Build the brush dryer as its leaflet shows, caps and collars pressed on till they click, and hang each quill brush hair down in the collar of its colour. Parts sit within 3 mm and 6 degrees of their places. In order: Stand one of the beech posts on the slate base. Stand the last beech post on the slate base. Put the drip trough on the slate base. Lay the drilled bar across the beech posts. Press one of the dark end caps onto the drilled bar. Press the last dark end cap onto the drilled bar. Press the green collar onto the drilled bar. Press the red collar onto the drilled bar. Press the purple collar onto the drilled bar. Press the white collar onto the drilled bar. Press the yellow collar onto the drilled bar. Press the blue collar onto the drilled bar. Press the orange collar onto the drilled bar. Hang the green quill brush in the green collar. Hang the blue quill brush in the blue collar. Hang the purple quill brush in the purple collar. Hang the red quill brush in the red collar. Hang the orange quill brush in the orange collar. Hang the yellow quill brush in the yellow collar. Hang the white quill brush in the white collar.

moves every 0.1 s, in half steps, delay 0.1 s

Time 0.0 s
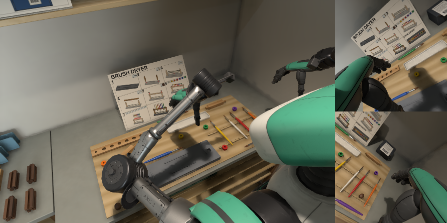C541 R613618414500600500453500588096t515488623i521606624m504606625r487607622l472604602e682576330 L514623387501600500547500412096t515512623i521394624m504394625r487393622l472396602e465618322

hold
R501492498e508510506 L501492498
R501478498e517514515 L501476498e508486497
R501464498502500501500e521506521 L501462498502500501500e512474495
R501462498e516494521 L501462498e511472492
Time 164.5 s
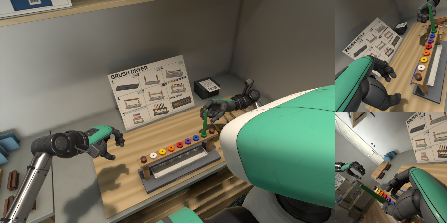C541 R534636394444517419418500557023t515528624i524565626m507566626r490540566l479539559e616661350 L451627351523597511469517407033t515477625i524429626m506429626r490460566l478461560e430600241

R525486508540500490500
R526484506540500490500
R524484505540500490500
R524484505540500490500
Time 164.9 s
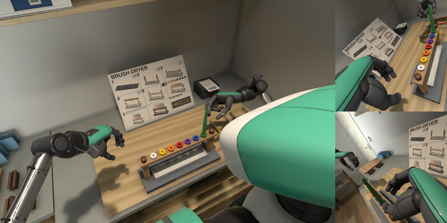C541 R540635397446542427417489555023t515528624i524565626m507566626r490540566l479539559e620657353 L451627351523597511469517407033t515477625i524429626m506429626r490460566l478461560e430600241

R522484504539500492500
R523484502539500492500
R523484502540500490500
R523484502540500490500
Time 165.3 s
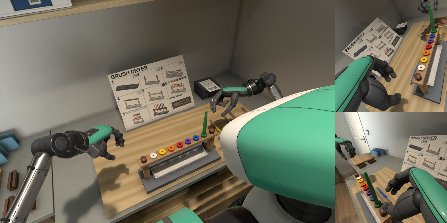C541 R545632398449564443416479550023t515528624i524565626m507566626r490540566l479539559e625654355 L451627351523597511469517407033t515477625i524429626m506429626r490460566l478461560e430600241

R525486503540500490500
R528486502539500492500
R528484502537500491500
R526486501533500491500
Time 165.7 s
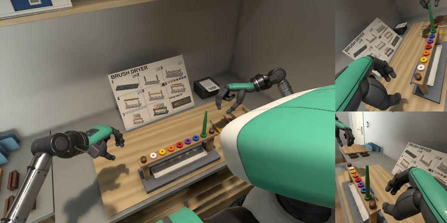C541 R550630400454581464415471543023t515528624i524565626m507566626r490540566l479539559e630651355 L451627351523597511469517407033t515477625i524429626m506429626r490460566l478461560e430600241

R521488501526498492500
R514492502515500496500
hold
hold
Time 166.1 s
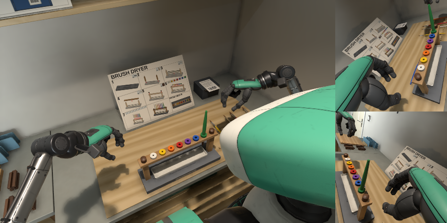C541 R555628401458589480413467537023t515528624i524565626m507566626r490540566l479539559e633650354 L451627351523597511469518407033t515477625i524429626m506429626r490460566l478461560e430600241

hold
R498494499 L500496500
R501482498e508478497 L501482498e500486500
R501466498e514456494 L501464498e503470499
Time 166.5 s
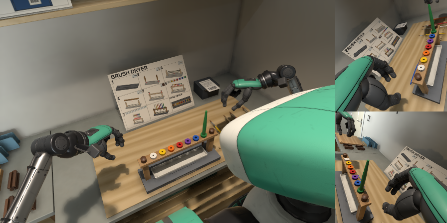C541 R555627401458588480413467537023t515528624i524565626m507566626r490540566l479539559e633650355 L451627351523597511469517407033t515477625i524429626m506429626r490460566l478461560e430600241

R501450498502500501500e517438493 L501450498502500501500e503458499
R502444496e512436497 L501444498e501460503
R501444498e510438498 L501444498e501462503
R500450500e508442497 L500450500e501462503
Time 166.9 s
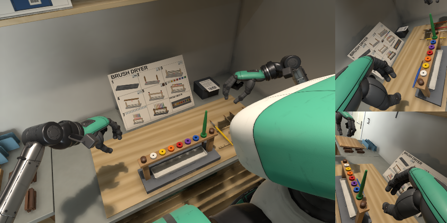C541 R555616401457588481413466537023t515528624i524565626m507566626r490540566l479539559e636639354 L452616350522597511469518407033t515477625i524429626m506429626r490460566l478461560e430593241

R499456502e506446496 L499456502e501464503
R499458502e506450496 L499458502e502466505
R500460500e504452495 L500462500e502468505
R500462500e504452495 L500462500e502470505
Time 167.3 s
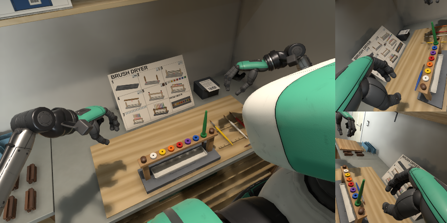C541 R555607401458588480413467537023t515528624i524565626m507566626r490540566l479539559e637627354 L451607351522597511469518407033t515477625i524429626m506429626r490460566l478461560e431585242

R500468500e506452492 L500468500e503472504
R499480502e507460490 L499480502498500499500e503480504
Re505480494 Le501494503
R500502500498500499500
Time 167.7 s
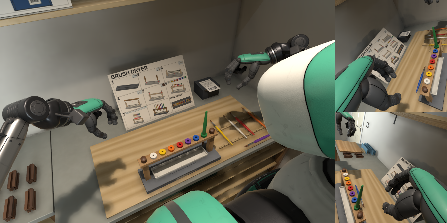C541 R555601401458588481413467537023t515528624i524565626m507566626r490540566l479539559e639618352 L451601351523597510469517407033t515477625i524429626m506429626r490460566l478461560e431580243

R500502500
hold
hold
B499502500
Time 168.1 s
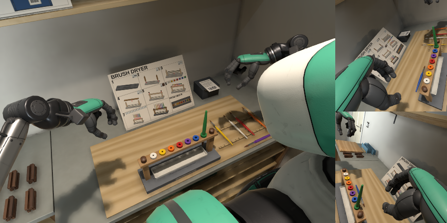C541 R555602401458588480413467537023t515528624i524565626m507566626r490540566l479539559e639617352 L451602351523597510469517407033t515477625i524429626m506429626r490460566l478461560e431580243

B498508500
B495518499
B492528498
B489536498
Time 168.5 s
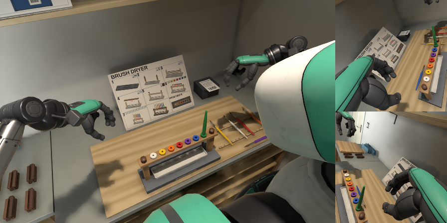C541 R552602399457588480413467538023t515528624i524565626m507566626r490540566l479539559e636617350 L449601349522597510468517407033t515477625i524429626m506429626r490460566l478461560e428580241

B488542499
B487545498
B487545498
B487542498
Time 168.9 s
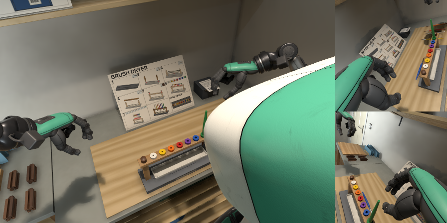C541 R538602385458589480413467538023t515528624i524565626m507566626r490540566l479539559e624617338 L435602336523597510468517407033t515477625i524429626m506429626r490460566l478461560e416580230

B489538498
B491531498
B494521499
B497510500
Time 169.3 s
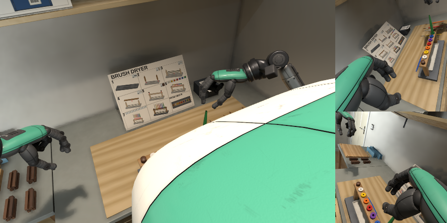C541 R527601375458589481414467538023t515528624i524565626m507566626r490540566l479539559e613617326 L424602326523597510468518407033t515477625i524429626m506429626r490460566l478461560e403580220

hold
hold
hold
hold
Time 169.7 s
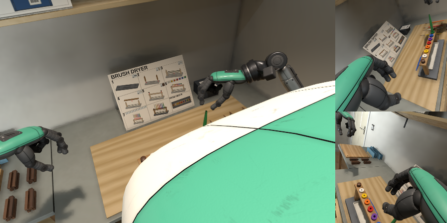C541 R528602375458588480414467538023t515528624i524565626m507566626r490540566l479539559e611617325 L424601326523597510468517407033t515477625i524429626m506429626r490460566l478461560e401580218

hold
hold
Le501518507
Le503536508
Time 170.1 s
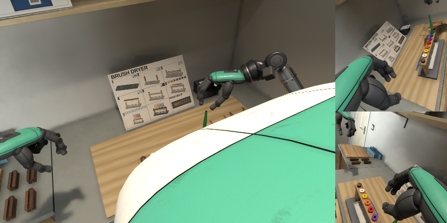C541 R527602374458589481414467538023t515528624i524565626m507566626r490540566l479539559e611617325 L423601325523597510468517407033t515477625i524429626m506429626r490460566l478461560e401580218

Le505548513
L500500500e507552519
Le510560527
Le515568534
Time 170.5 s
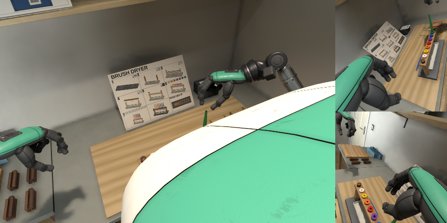C541 R527602375458588480414467538023t515528624i524565626m507566626r490540566l479539559e611617325 L423602326523597510468518407033t515477625i524429626m506429626r490460566l478461560e402589221

L500500500e522574539
Le527574546
L500500500e531572552
Le536570559
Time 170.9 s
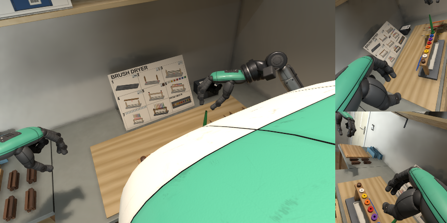C541 R527602375458588480414467538023t515528624i524565626m507566626r490540566l479539559e611617325 L423601326523597511468518407033t515477625i524429626m506429626r490460566l478461560e406603228

L500500500e541566563
Le546558566
Le551550570
L502498501e555542572
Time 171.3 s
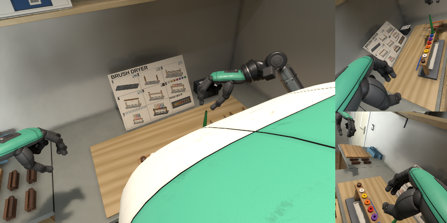C541 R527602375458588480414467538023t515528624i524565626m507566626r490540566l479539559e611617325 L423602326523597511468518407033t515477625i524429626m506429626r490460566l478461560e415617240

L503500499497500501500e546532561
Le525516536
hold
hold
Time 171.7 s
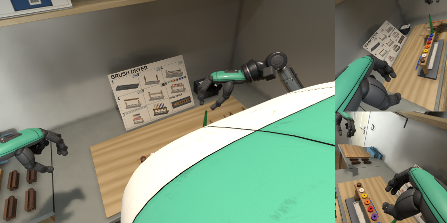C541 R527602375458588480414467538023t515528624i524565626m507566626r490540566l479539559e611617325 L423602326523597510468517407033t515477625i524429626m506429626r490460566l478461560e424624252

hold
R503500504 L503502504t500498500i500502500m500501500
R513504528 L519518520499496502500t500495500i500506500m500505500e496500485
R527508557 L538536537496490503500e488498470
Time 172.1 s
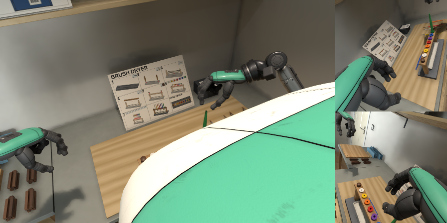C541 R527602375458589480414467538023t515528624i524565626m507566626r490540566l479539559e611617325 L423602326523597510468517407031t515476625i524430626m506429626r490460566l478461560e424624252

R539510578 L552552553493486506500t500497499i499502499m500501499e490498473
R543512588500498500500 L558562560492484507500t500493498i499504499m500503499r500500499l500500499
R545512594 L563564565492482507500t499499500i500501500m500502500r500499500l501500500
R545512594 L564564565490480507500r500499500
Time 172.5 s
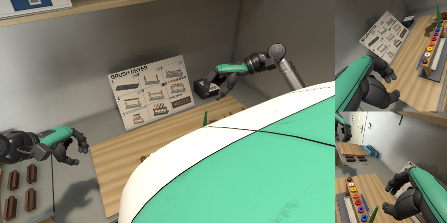C541 R535604391458588480413467538023t515528624i524565626m507566626r490540566l479539559e608614329 L434613337518598507477511403019t516469624i523436625m506434625r490460566l478461559e423624249

R545512592 L564564565490478507500r500500501
R544512589503500499500 L563564563489476508500t500501500
R537510577 L563564563488476507500
R527508559 L564564565488476507500
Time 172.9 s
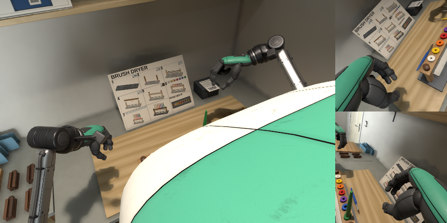C541 R544607410458588479413467537023t515528624i524565626m507566626r490540566l479539559e602607338 L446626350512599500491502400021t515471624i524435625m506435625r490460566l479461560e428626255

R515504534 L564564565489476506500
L563564565489474506500
L563562565487474505500
L565564564487476505500e539482563
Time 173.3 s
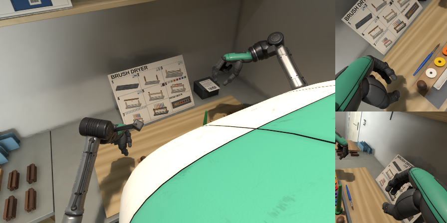C541 R547608416458589480413467537023t515528624i524565626m507566626r490540566l479539559e599602342 L459640363510599492509492401021t515471624i524435625m506435625r490460567l479461560e437627266

R500500500500500500500 L564564565487478505500e526466563
L561566564487478505500e537466563
L559568563489478504500e560472561
L557574558490478502500e571474555
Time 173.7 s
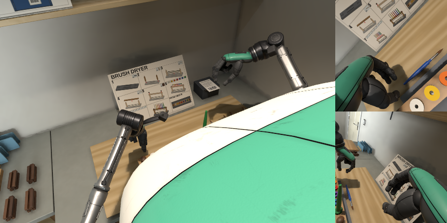C541 R547608416458589480413467537023t515528624i524565626m507566626r490540566l479539559e599602342 L471653375509598483524482405021t515471624i524435626m506435625r490460567l479461560e445622280

L552580549490480502500e561464553
L541586539491484500500e548456549
L523580526496488500500e533462538
L507564512497490501500e520474523
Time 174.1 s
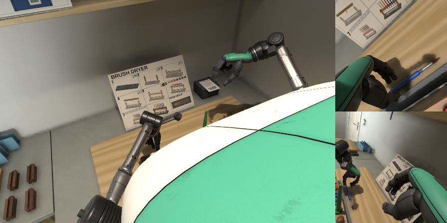C541 R547608416458589480413467537023t515528624i524565626m507566626r490540566l479539559e599602342 L481670385510597477536474410021t515471624i524435626m506435625r490460567l479461560e457614291

L500536504e510488511
Le503498504
hold
hold
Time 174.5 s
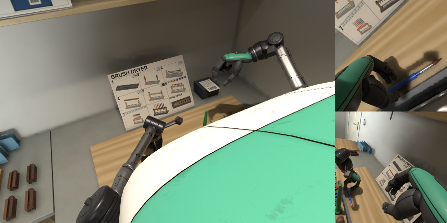C541 R547608416458589480413467537023t515528624i524565626m507566626r490540566l479539559e599602342 L481676386511597476539474412021t515471624i524435626m506435625r490460567l479461560e460611294

L501514503
L499528506499498497500e513486510
L500532504e515484511
L496524505502500501500e508490506
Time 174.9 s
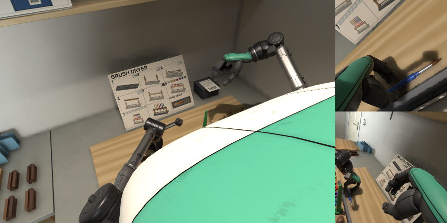C541 R547608416458589480413467537023t515528624i524565626m507566626r490540566l479539559e599602342 L481680386512596476539473412021t515471624i524435626m506435625r490460567l479461560e462610295

L496514509509500504500e502496501
L492508516514500507500e492496498
L490504522521500508500e486498498
L490504522522500510500e486500498
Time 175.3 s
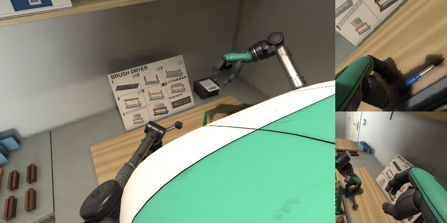C541 R547608416458589480413467537023t515528624i524565626m507566626r490540566l479539559e599602342 L480683389509598482540480410022t515472624i524435626m506435625r490460567l479461560e463608296

L489502524522500510500e487498499
L489504524520500509500e494500499
L492504518516500508500e498504499
L495504511513500506500i500499500e501504498
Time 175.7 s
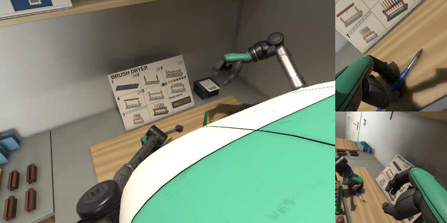C541 R547608416458589480413467537023t515528624i524565626m507566626r490540566l479539559e599602342 L477684394502600497541496409021t515472624i524436625m506435625r490460567l479461560e460608296

L497504505
hold
hold
hold
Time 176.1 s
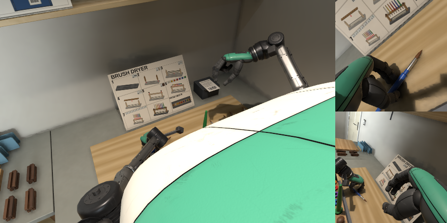C541 R547608416458589480413467537023t515528624i524565626m507566626r490540566l479539559e599602342 L477684395500600501540501409022t515472624i524435625m506435625r490460567l479461560e461608296

Lt500499500
Lt500497500i500503500m500503500
Lt500495500i500505500m500505500
Lt500494500i500505500
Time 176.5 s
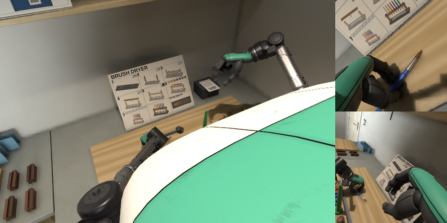C541 R547608416458589480413467537023t515528624i524565626m507566626r490540566l479539559e599602342 L477684395500600501540501408020t515472625i524436625m506437625r490460567l479461560e461608296

Lt500494500i500505500m500505500
Lt500493500i500506500m500505500
Lt500492499i500506500m500505500
Lt501496499i500503500m500505500
